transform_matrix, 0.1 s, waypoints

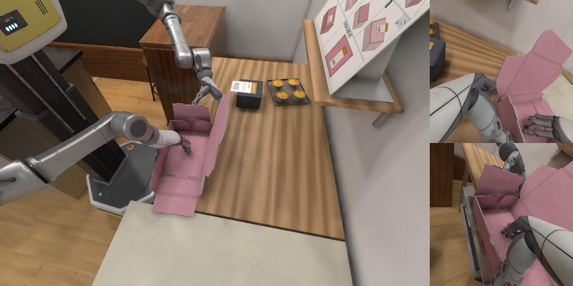R 518 -96 848, -10 -12 -99, 70 70 -15, 103, tips 9 -7 133, 25 112 135, 7 112 136, -11 113 131. L 606 83 911, -19 -86 -47, -94 2 33, 102, tips 9 6 133, 24 -112 135, 6 -113 135, -12 -114 131. Base. Camera 812 -436 1478, -18 55 -81, 96 27 -3
right matrix: -0.711 0.697 -0.099 0.518 0.704 0.701 -0.119 -0.096 -0.013 -0.154 -0.988 0.848; gripper: 0.103; thumb: 0.009 -0.007 0.133; index: 0.025 0.112 0.135; middle: 0.007 0.112 0.136; ring: -0.011 0.113 0.131
left matrix: 0.277 -0.943 -0.185 0.606 -0.503 0.022 -0.864 0.083 0.819 0.332 -0.468 0.911; gripper: 0.102; thumb: 0.009 0.006 0.133; index: 0.024 -0.112 0.135; middle: 0.006 -0.113 0.135; ring: -0.012 -0.114 0.131
base: 0.000 0.000 0.000

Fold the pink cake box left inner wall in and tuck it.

right matrix: -0.712 0.688 -0.142 0.516 0.702 0.697 -0.148 -0.099 -0.003 -0.205 -0.979 0.837; gripper: 0.104; thumb: 0.009 -0.006 0.134; index: 0.025 0.113 0.134; middle: 0.007 0.123 0.136
left matrix: 0.327 -0.937 -0.122 0.605 -0.474 -0.051 -0.879 0.068 0.817 0.346 -0.461 0.910; thumb: 0.010 0.005 0.134; index: 0.025 -0.113 0.135; ring: -0.011 -0.114 0.131
